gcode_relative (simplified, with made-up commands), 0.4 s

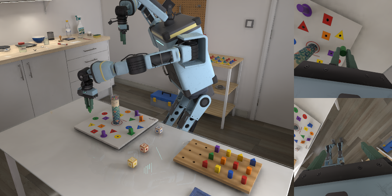R 361 -238 425, 0 0 -100, 0 -100 0, 110. L 647 177 127, 1 -1 -100, 75 -67 1, 20. Base. Camera 615 1527 778, -21 -88 -42, -97 24 -1

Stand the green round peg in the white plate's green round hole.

T2 G91 G1 X-23.4 Y-41.7 Z-19.9 A0.3 B0.1 C1.3 S0.0
